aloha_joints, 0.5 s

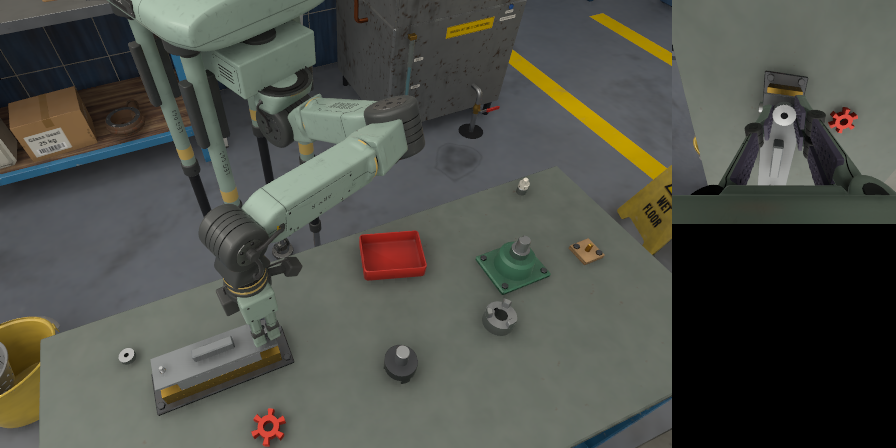R joints -5 114 84 92 65 94 -166, 590 -362 963, 0 0 -100, 97 -23 0, 26. Torso joints 597. Base. Camera 958 -509 1670, -48 43 -77, 68 73 -2
[-0.093, 1.998, 1.472, 1.611, 1.134, 1.644, -2.898, 0.22, 0.597, 0.000, 0.000, 0.000]

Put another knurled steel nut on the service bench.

[-0.214, 1.990, 1.341, 1.751, 1.112, 1.704, -2.667, 0.18, 0.597, 0.000, 0.000, 0.000]
